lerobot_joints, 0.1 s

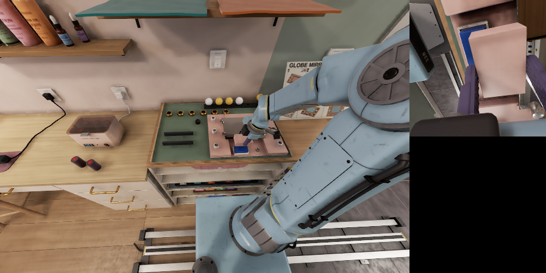R joints 56 8 51 137 -5 46 -113, 360 -13 88, 0 18 -98, 100 0 0, 49. Torso joints 435. Base. Camera 15 181 576, 62 -3 -78, -4 -100 0
{"j1.pos": 56.3, "j2.pos": 7.7, "j3.pos": 50.9, "j4.pos": 136.7, "j5.pos": -5.4, "j6.pos": 46.0, "j7.pos": -112.9, "grip.pos": 68, "t1.pos": 435.2, "forward.pos": 0.0, "left.pos": 0.0, "turn_left.pos": 0.0}

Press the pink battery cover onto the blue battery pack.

{"j1.pos": 57.8, "j2.pos": 7.3, "j3.pos": 50.4, "j4.pos": 138.7, "j5.pos": -4.5, "j6.pos": 44.6, "j7.pos": -115.1, "grip.pos": 55, "t1.pos": 435.2, "forward.pos": 0.0, "left.pos": 0.0, "turn_left.pos": 0.0}
